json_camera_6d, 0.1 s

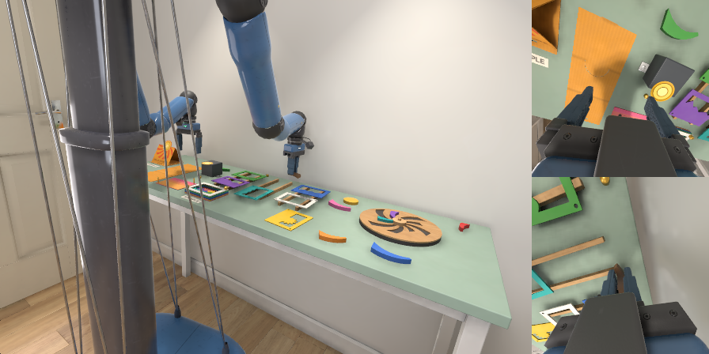R 117 -26 1259, -6 96 29, 65 -18 74, 15. L -353 -127 1309, -6 96 28, 92 16 -35, 94. Base. Camera 379, 6 -96 -28
{"right": {"position": [0.117, -0.026, 1.259], "rotation": [-0.758, -0.229, 0.611, 0.649, -0.181, 0.739], "gripper": 0.015}, "left": {"position": [-0.353, -0.127, 1.309], "rotation": [0.379, -0.236, 0.895, 0.923, 0.160, -0.349], "gripper": 0.094}, "base": [0.000, 0.000, 0.000]}

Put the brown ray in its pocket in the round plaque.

{"right": {"position": [0.147, -0.020, 1.217], "rotation": [-0.657, -0.249, 0.712, 0.752, -0.139, 0.645], "gripper": 0.012}, "left": {"position": [-0.353, -0.127, 1.309], "rotation": [0.379, -0.237, 0.895, 0.923, 0.161, -0.349], "gripper": 0.094}, "base": [0.000, 0.000, 0.000]}
